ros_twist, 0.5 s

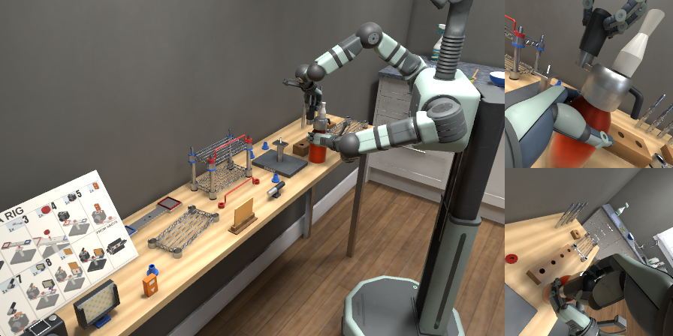R 495 -227 253, 2 -1 -100, -45 -89 0, 26, tips 13 20 104, 18 58 105, 3 58 106, -10 52 102. L 450 -265 120, 13 -95 -27, -99 -14 -1, 69, tips 13 1 105, 18 -82 106, 3 -79 107, -10 -82 104. Base. Camera 428 1490 914, 16 -86 -49, -98 -18 1

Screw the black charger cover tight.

right_twist: {linear: {x: -0.002, y: 0.003, z: 0.000}, angular: {x: 0.01, y: -0.01, z: -1.08}}
right_gripper: {position: 0.011}
right_thumb: {thumb_x: 0.000, thumb_y: 0.000, thumb_z: 0.000}
right_index: {index_x: 0.000, index_y: 0.000, index_z: 0.000}
right_middle: {middle_x: 0.000, middle_y: 0.000, middle_z: 0.000}
right_ring: {ring_x: 0.000, ring_y: 0.000, ring_z: 0.000}
left_twist: {linear: {x: 0.000, y: 0.000, z: 0.000}, angular: {x: 0.00, y: 0.00, z: 0.00}}
left_gripper: {position: 0.054}
left_thumb: {thumb_x: 0.000, thumb_y: 0.000, thumb_z: 0.000}
left_index: {index_x: 0.000, index_y: 0.000, index_z: 0.000}
left_middle: {middle_x: 0.000, middle_y: 0.000, middle_z: 0.000}
left_ring: {ring_x: 0.000, ring_y: 0.000, ring_z: 0.000}
cmd_vel: {linear: {x: 0.000, y: 0.000}, angular: {z: 0.000}}
